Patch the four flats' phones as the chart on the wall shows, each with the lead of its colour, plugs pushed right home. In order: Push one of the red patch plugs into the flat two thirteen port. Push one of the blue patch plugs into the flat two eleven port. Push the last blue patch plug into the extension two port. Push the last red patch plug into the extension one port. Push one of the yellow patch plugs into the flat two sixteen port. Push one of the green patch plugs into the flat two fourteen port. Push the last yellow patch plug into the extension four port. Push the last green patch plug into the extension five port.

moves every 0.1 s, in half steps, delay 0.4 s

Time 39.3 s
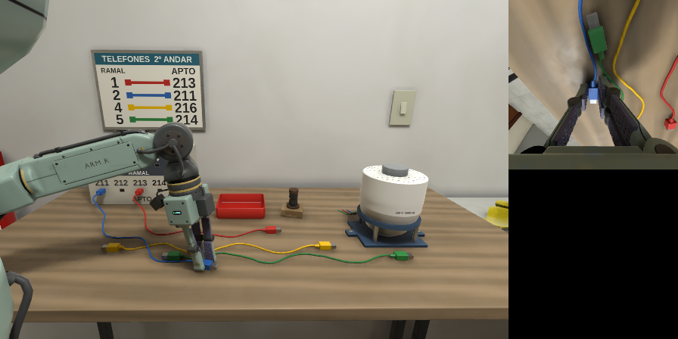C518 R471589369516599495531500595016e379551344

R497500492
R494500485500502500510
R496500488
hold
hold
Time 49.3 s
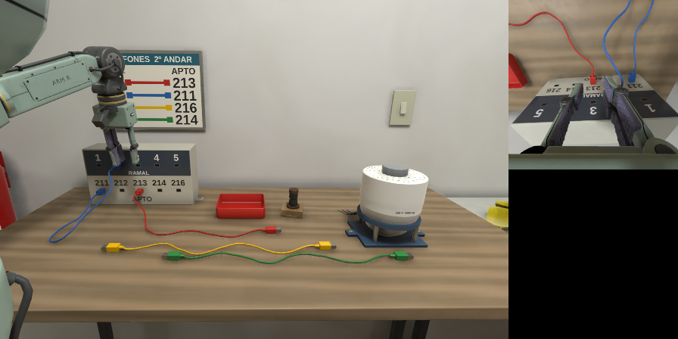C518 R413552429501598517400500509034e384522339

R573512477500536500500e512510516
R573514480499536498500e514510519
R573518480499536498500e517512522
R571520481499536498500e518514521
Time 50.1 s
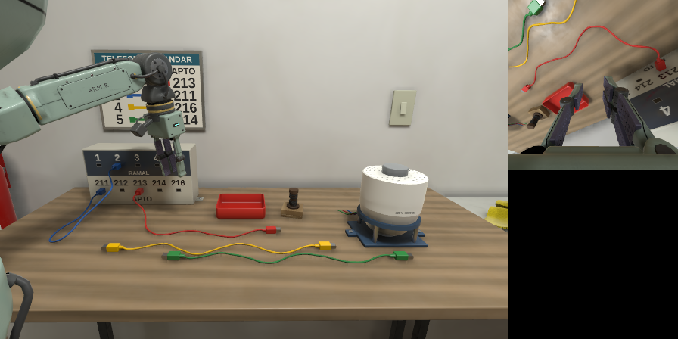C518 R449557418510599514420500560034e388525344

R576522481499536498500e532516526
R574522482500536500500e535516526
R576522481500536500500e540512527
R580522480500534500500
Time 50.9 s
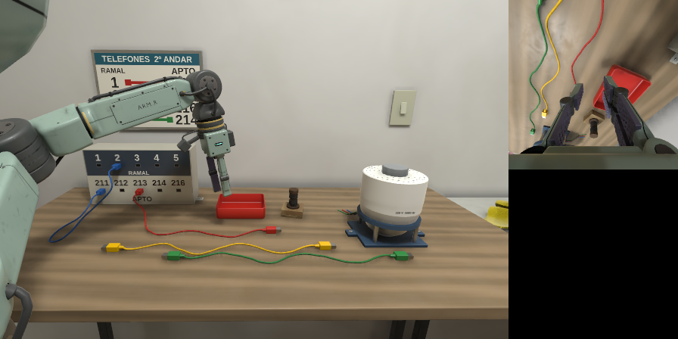C518 R481566410516599506464500593034e401531355

R548534487500516500500e530514513
R530536493500510500500
R513528498502506499500
R503518498
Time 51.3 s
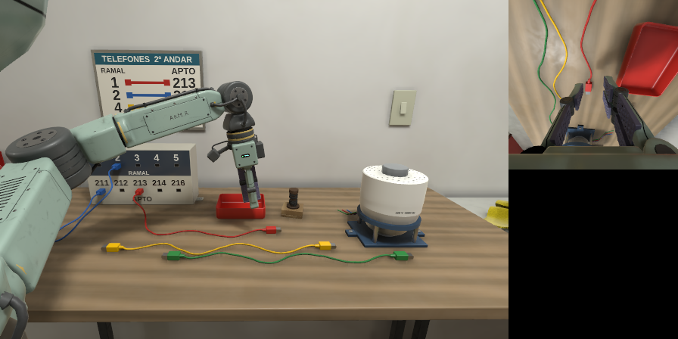C518 R499572405517599501489501599034e413535361

R498508501
R498504501
hold
hold
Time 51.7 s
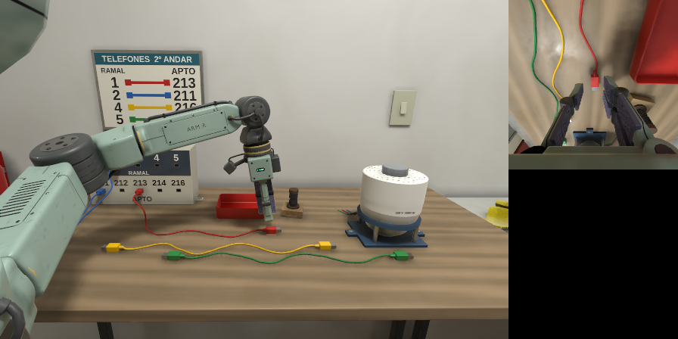C518 R507579403517599500498500600034e418539364

hold
R497516502500500500494
R494534505
R494538505
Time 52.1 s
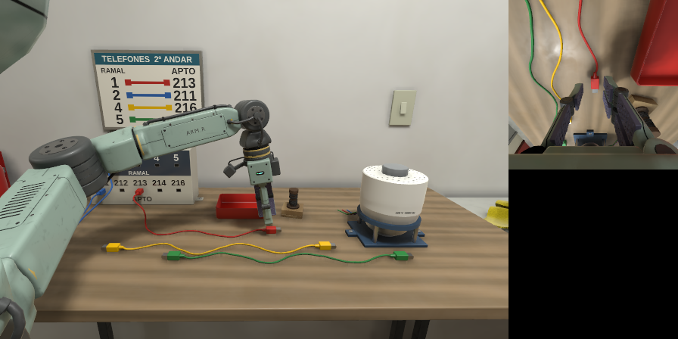C518 R507580403517599500498500600034e417540364

R497530502
R500522500500498500500
R500514500e497500500
R500506500
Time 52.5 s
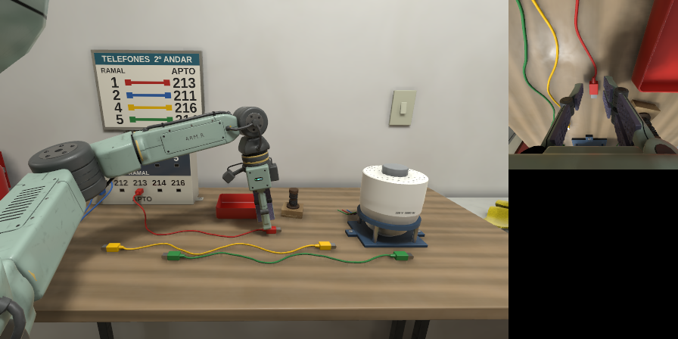C518 R506585404517598500498500600034e416542364

hold
hold
R500504500498500501472
hold
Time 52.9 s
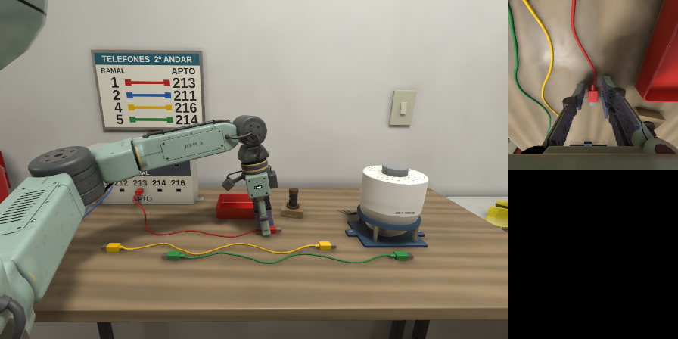C518 R506589404517598500498500600028e415544364

hold
hold
R500502497
hold
hold
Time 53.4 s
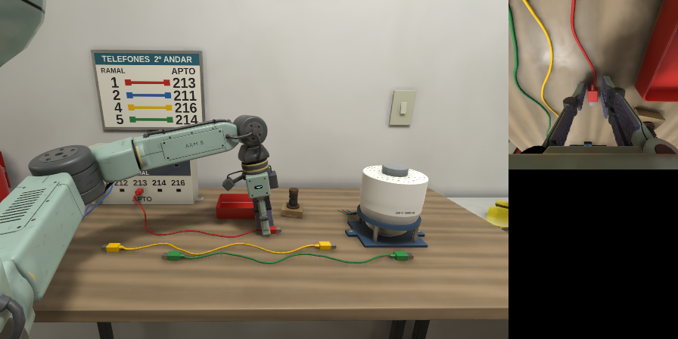C518 R506589404517599501498500600024e415544364

R500502500499500498500
hold
hold
R500474500500498500500
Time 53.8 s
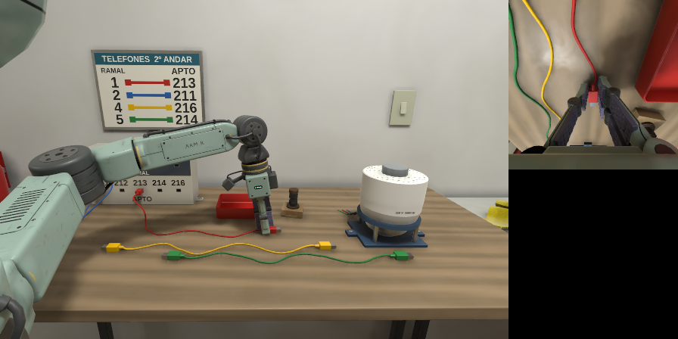C518 R506589404517599500498500600016e415544364

R499442498500496500500
R488414501500486500500e500456490
R472410503500478500500e491448484
R443424508500472500500e468456477
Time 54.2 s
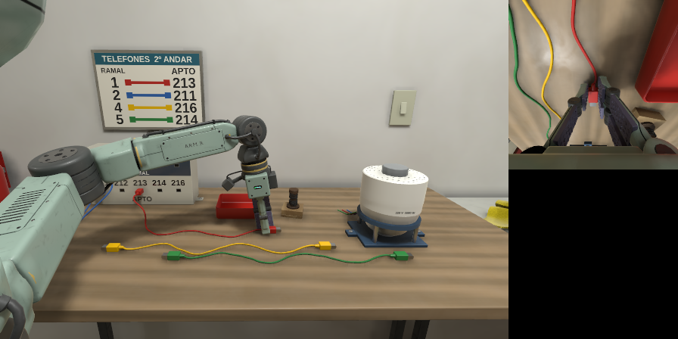C518 R506589404517598500498500600016e415544364

R418448511500470500500e446470471
R405466514500468500500e436482468
R401474515498466501500e436486465
R402480513498464501500e440488463
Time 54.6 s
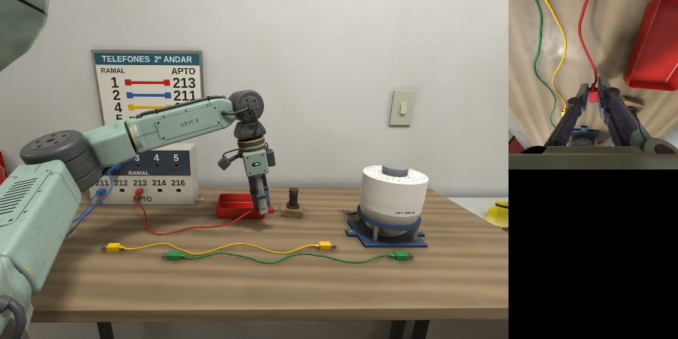C518 R503573404517598502488500599016e415535362

R400478513500464500500e441488462
R401478512500464500500e446488461
R407482513498464501500e455488464
R408482514498464501500e460488463
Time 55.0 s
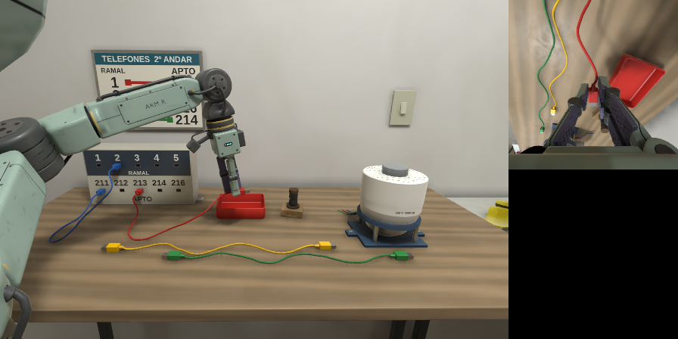C518 R483564407516598506464500593016e401531355

R408482514500464500500e462488463
R407484513500464500500e465490464
R405488514500464503500e468492464
R405492514500462503500e469494466
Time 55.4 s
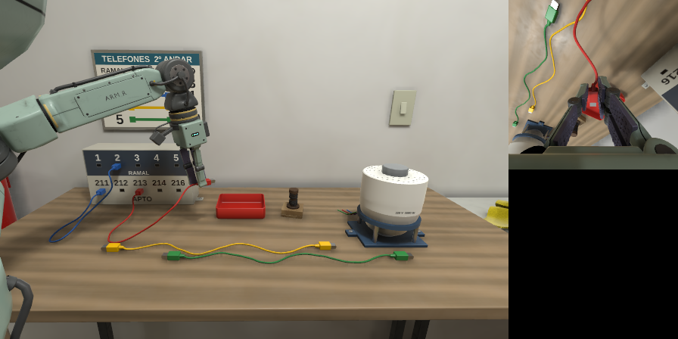C518 R462559410514598510439501580016e389528346

R404496512500462500500e470494467
R402498513500464500500e473496468
R398498514500464500500e477496470
R399498516501466502500e482498476
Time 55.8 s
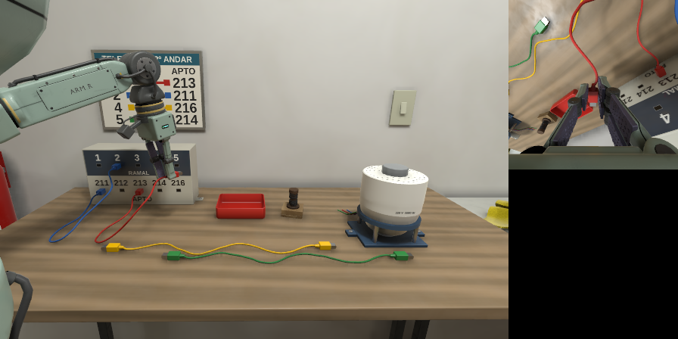C518 R441556413511598513420501560016e381526338

R396498515500466503500e484500479
R396498515498466501500e488498481
R399500516500468500500e491498484
R406500518501474502500
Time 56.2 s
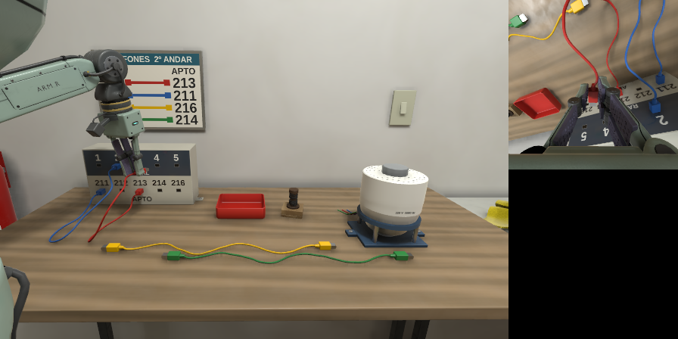C518 R419555416507598516406501535016e375525331

R417502523501478502500
R441512532501484502500
R466520538501492502500
R488518534
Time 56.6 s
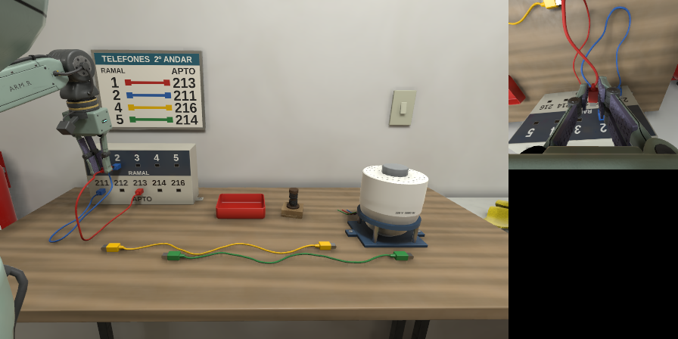C518 R396555420503599516401501510016e372525328

R498510527
R500504517
R503502510500500500500
R502500506
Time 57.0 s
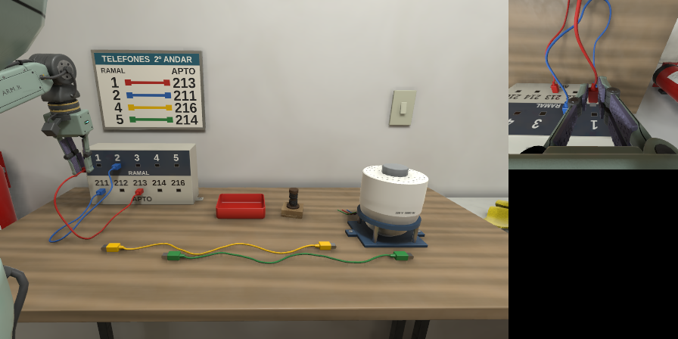C518 R383557426501599517400501498016e374528331

hold
hold
hold
R500500510
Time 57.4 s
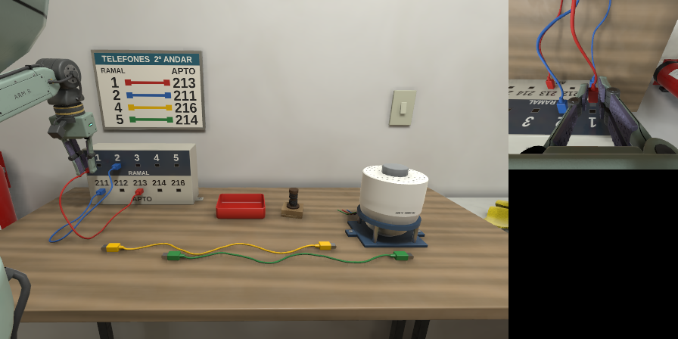C518 R382558430500599517400500498016e376528335

R500500520
R500500520e519494518
R501500514
R498498511
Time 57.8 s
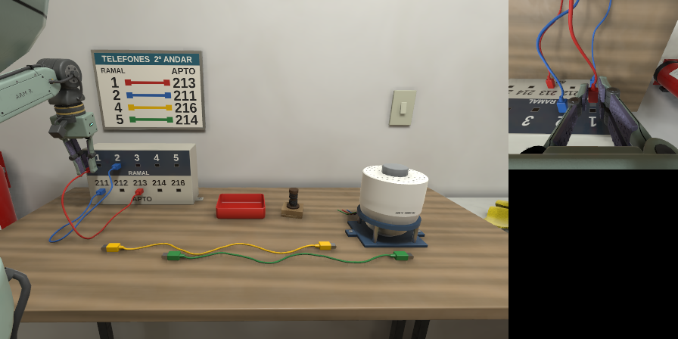C518 R382558431500599517400500498016e377528335

R500500513
R501500514
R500500517
R500502520503500500500
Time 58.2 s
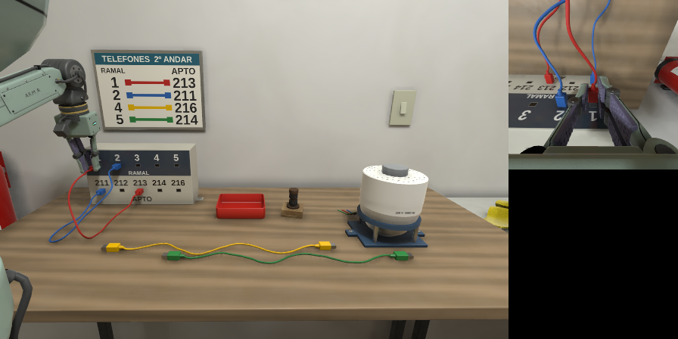C518 R382558435500599517400501498016e380528339

R501502522506500501500
R501502522
R500502520
R500502520506500501500
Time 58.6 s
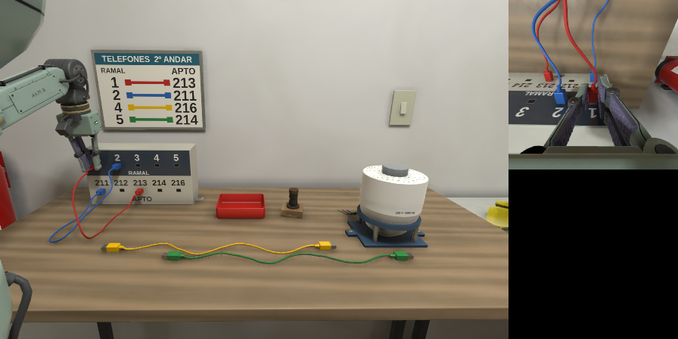C518 R382558436500599515400501498016e383528342

hold
hold
R500502510
R501502504506500501500
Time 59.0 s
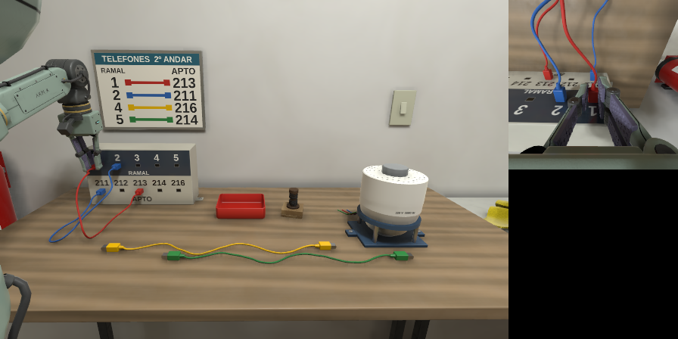C518 R382558437500599515400501498016e385528343

R500500500
R500500497
hold
hold
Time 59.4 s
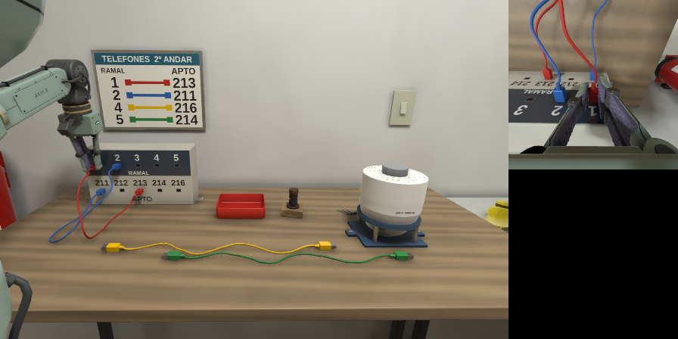C518 R382558437500599516400500498016e385528343

hold
R500500497499502498512
hold
hold
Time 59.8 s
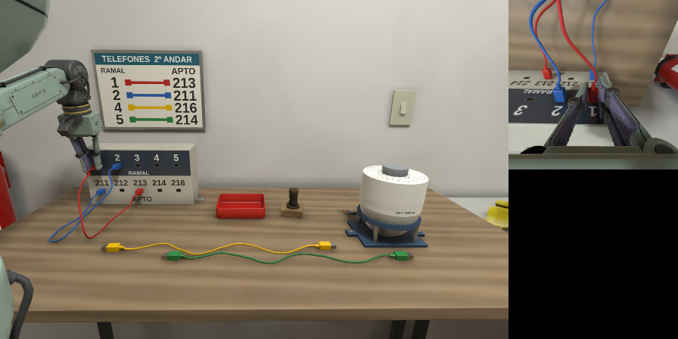C518 R382558437500598518400500497016e383528341

hold
hold
hold
R502496499
R506478485
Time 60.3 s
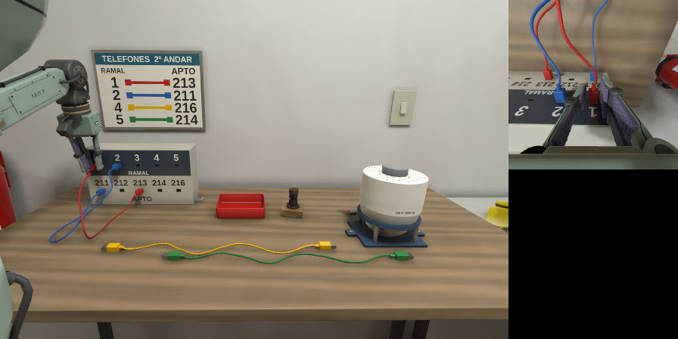C518 R382558437500599517400501498027e383529341

R513460468501498502506e485472474
R526466451501486502500e472472456
R536484441500472500500e463480448
R538500444500466500500e466486451
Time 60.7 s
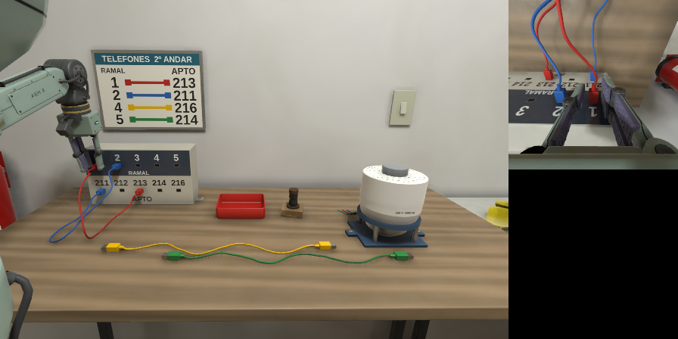C518 R383558437501599517400501498028e383528341

R537506450502464499500e473488458
R535508454502464499500
R535510456499464498500
R533512460499462498500
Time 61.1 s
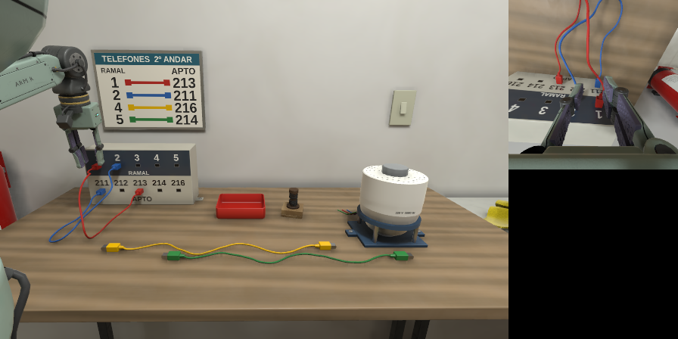C518 R389552426497598518401500485034e377524333

R531514462500462500500
R530516463500464500500
R529516466500464500500e491510494
R527516470500464500500
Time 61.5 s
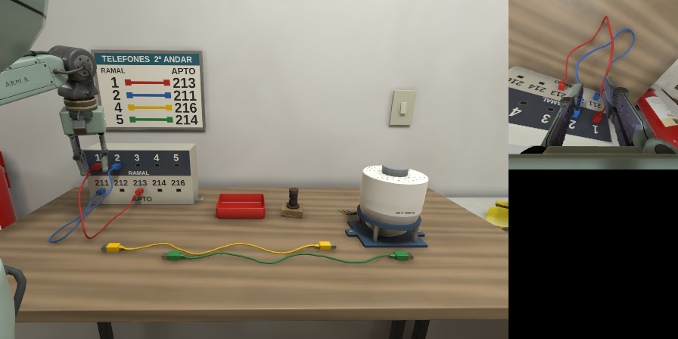C518 R396554416492598518409500458034e372521324

R529518468500464500500
R528520467501464502500
R528520467501464502500
R529520468500464500500
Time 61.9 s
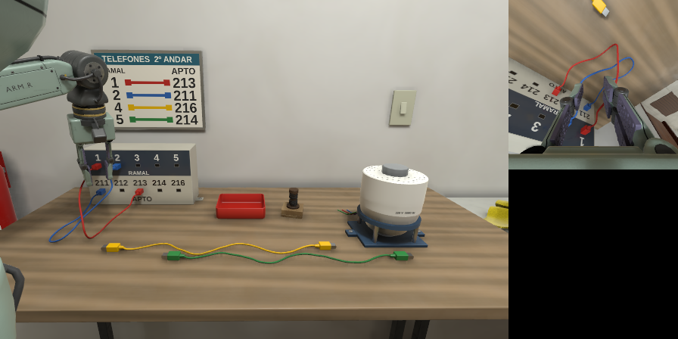C518 R403557408487598516424500435034e370520321

R529522468500464500500
R529524466500464500500e502500503
R529524466498462501500e500512510
R529522466498464501500e501510512
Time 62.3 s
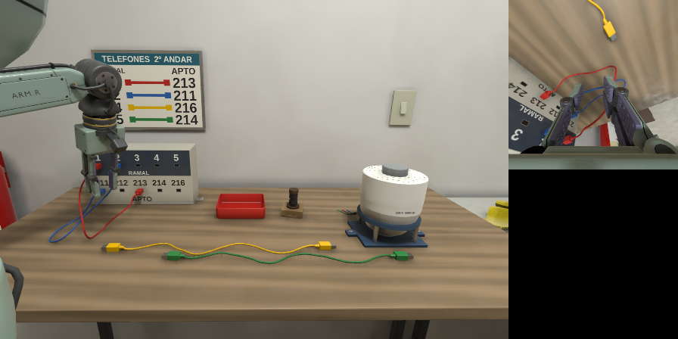C518 R409561401482598513445500417034e370519320

R532526463501464502500
R534532462501464502500
R531536464498466501500
R524540472498474501500
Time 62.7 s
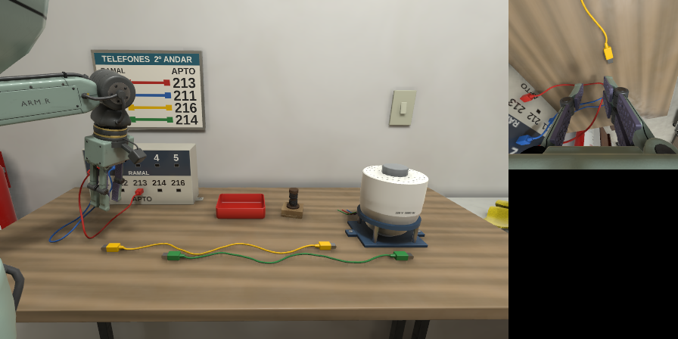C518 R415567393478597507470500405034e370520320

R515538484500484500500
R508528491499492498500
R502518496
R500508500500500500500
